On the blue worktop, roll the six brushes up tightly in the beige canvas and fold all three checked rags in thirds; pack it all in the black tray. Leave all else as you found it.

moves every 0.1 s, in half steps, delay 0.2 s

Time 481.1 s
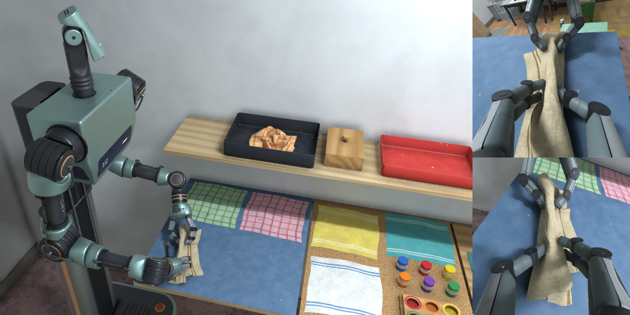C534 R452788507519566572597476497017t500485643i512517645m488520645e365739484 L453788533513564424403524504014t500513643i512484644m488480645e370732593

Ri500498500m500497500 Li500501500
R498498501 Li500502500
Rt500503500i500498500m500496500 Lt500497500m500503500
Ri500498500m500496499 Li500503500
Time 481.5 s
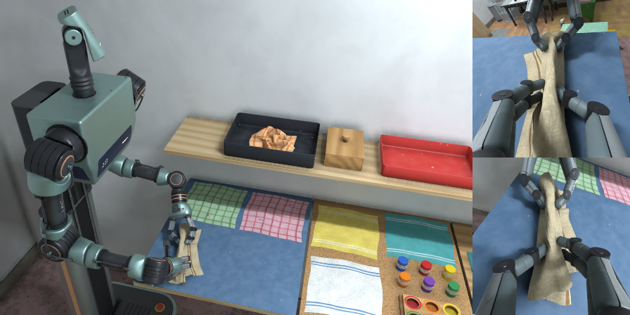C534 R452788507519566573597476497014t500486644i512515645m488519646e365739483 L453788533513564424403524504013t500513643i512484645m488481646e370732593

Rt500503499i500498500m500496499 Lm500504499
Rt500504499i500498500m500495499 Lt500496499i500504499m500505499
Ri500498500
Rm500495499
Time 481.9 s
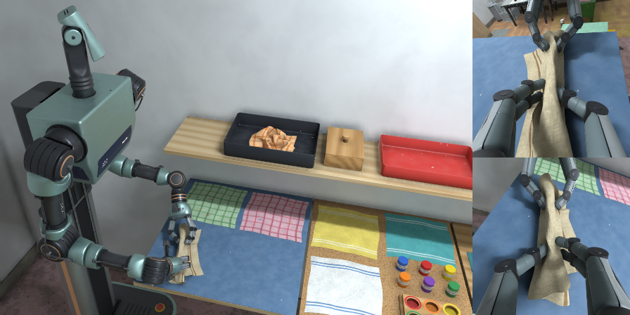C534 R452788507519566573597476497011t500488644i512514645m488518646e365739483 L453788533513564424403524504013t500513644i512485646m488480646e370732593

Ri500497499 Lt500494498i500505499m500507498
Rt500504499 Lt500493497i500506498m500508497
Lt500491496i500508497m500509497
R500496500m500494499 L500494500t500489496i500509497m500511497
R503492501501500502500t500506498i500496499m500493498 L500490500499500503500t500488495i500510497m500512497
